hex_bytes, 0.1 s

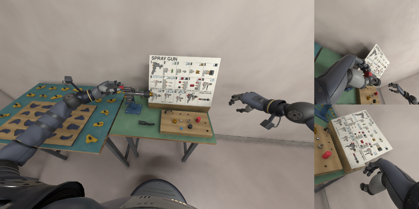R 419 421 369, 4 91 41, -51 -33 79, 30, tips 15 24 125, 24 69 126, 6 69 125, -10 40 66, -22 39 59. L -191 342 429, 99 -1 -10, -10 -8 -99, 12, tips 17 -33 124, 24 -59 125, 6 -61 125, -10 -40 64, -21 -39 58. Base. Camera 1394, 0 74 67, 100 0 0

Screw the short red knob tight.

800800800800800800AFE8008008008008008008008008008008008008008008007F97FE7FE802815ACAFFF7FC7F37FC8018117FF8048237F98008017F0800800800800800800
